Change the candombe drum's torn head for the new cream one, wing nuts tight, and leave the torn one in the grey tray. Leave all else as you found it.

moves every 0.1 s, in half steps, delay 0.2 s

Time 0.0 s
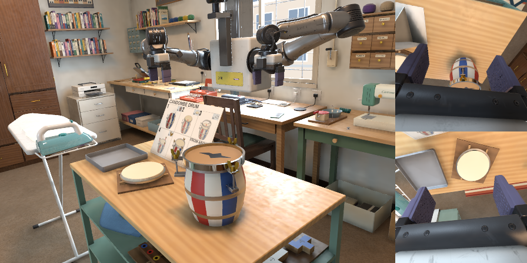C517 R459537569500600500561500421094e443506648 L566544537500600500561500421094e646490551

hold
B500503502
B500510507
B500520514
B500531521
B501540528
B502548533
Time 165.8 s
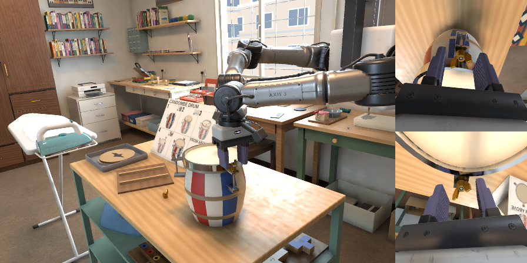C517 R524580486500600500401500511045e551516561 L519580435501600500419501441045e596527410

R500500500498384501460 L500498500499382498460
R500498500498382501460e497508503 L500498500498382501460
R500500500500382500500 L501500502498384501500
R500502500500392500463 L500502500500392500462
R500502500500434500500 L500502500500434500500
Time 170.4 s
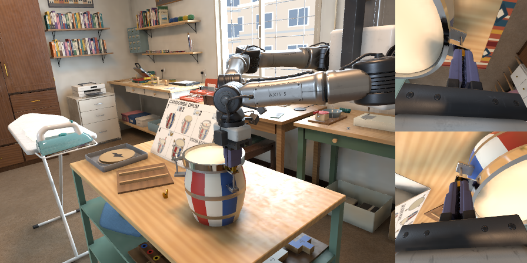C517 R524580486500600500486500401003e550519562 L519581435500600500555500417003e596526410

R500500500500616500500 L502502499500614500500e499498498
R500500500500616500500 L501502498500616500500
R500500500500616500500e503482495 L501502498500618500500
R500500500500616500500 L499502498502616499500
R499500498502616499500 L499502498502616499500
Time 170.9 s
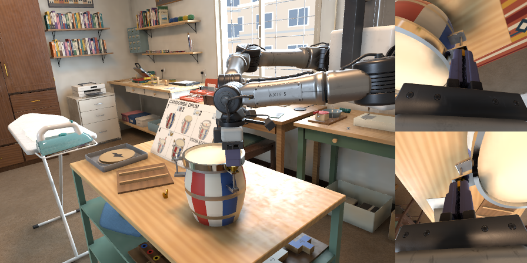C517 R524580486500600500418500443003e551518562 L519581435501600500478500403003e596526410

R499500498502616499500 L499502498501616502500e503500497
R500502500500616500500 L500502500501616502500
R500502500500618500500 L500500500502618499500
R499502498502618499500 L499500498502618499500e500500500
R499500498502616499540 L499500498502616499540
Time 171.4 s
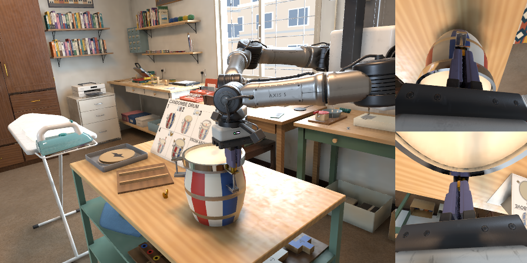C517 R524580486500600499418500558003e552513561 L519581435501600500401501488003e596527410

R500502500500616500540 L502502499502616499540
R500502500500608500540e507480494 L502502499502610499540e502500499
R500500500499570498540 L499500498502570499540
R499498498499518498534 L499500498502518499540
R500500500502456499500 L501500502502456499535
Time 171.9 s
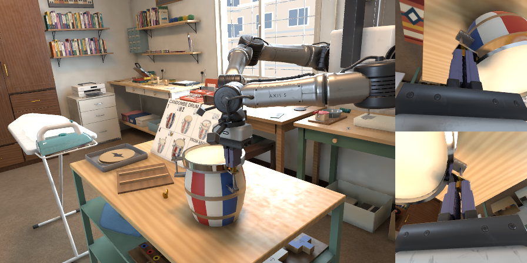C517 R524581486500600500503500600011e553510559 L519581435500600499435501576003e596527410

R502500499500406500500 L501500502502406499500
R500500500500386500500e497510505 L500500500499386498500e498498501
R501502502500384500500 L500500500499382498500
R500500500500382500500 L500498500500382500500
R500500500498382501500 L500500500498382501500e498496501
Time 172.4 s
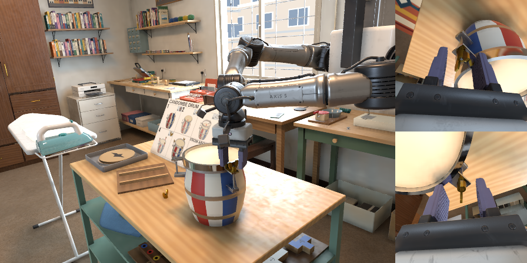C517 R524580486501600500457500590045e552511559 L519581435501600500407501538045e596527410

R500500500498384501500 L500500500498382499500
R498502501500384500500 L498500501500384500500e500494500
R500500500500382500500 L500502500500384500500
R500500500500382500460 L502500499500382500460
R500500500500384500460 L500500500500382500460e499496498
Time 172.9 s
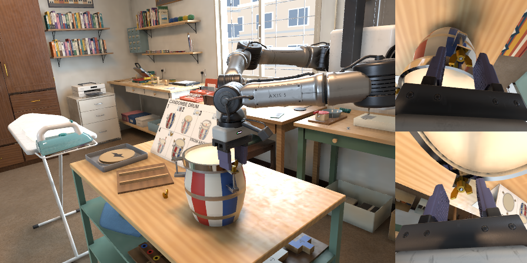C517 R524581486500600500401500489045e551517561 L519581435500600500434500425045e596527410

R500500500498384501460 L500500500499384498460
R500500500498382501500 L500498500499384498460
R500500500500390500460 L501500502500392500500
R502500499500434500467 L500502500500434500500e499494498
hold
